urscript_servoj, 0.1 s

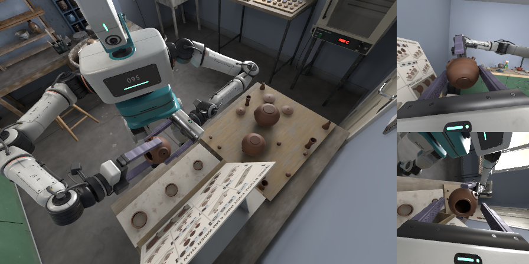R joints 101 31 -99 70 -16 84 -161, 451 -18 316, -46 77 -44, 1 50 87, 114. L joints 48 58 -62 130 50 0 -148, 440 0 306, 42 -90 10, -89 -39 24, 95. Torso joints 369. Base. Camera 766 70 836, -53 13 -84, 37 93 -9
servoj([1.7697, 0.5465, -1.7342, 1.2184, -0.2747, 1.4645, -2.8167]) # right
rq_move(28) # right
servoj([0.8301, 1.0166, -1.0880, 2.2627, 0.8666, -0.0016, -2.5873]) # left
rq_move(66) # left
set_torso([0.369])
set_base([0.000, 0.000, 0.0000])

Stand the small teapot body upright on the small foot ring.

servoj([1.7590, 0.5450, -1.7303, 1.2672, -0.2829, 1.4118, -2.8071]) # right
servoj([0.8282, 1.0158, -1.0859, 2.2628, 0.8665, -0.0017, -2.5875]) # left
rq_move(86) # left
set_base([0.000, 0.000, -0.0002])
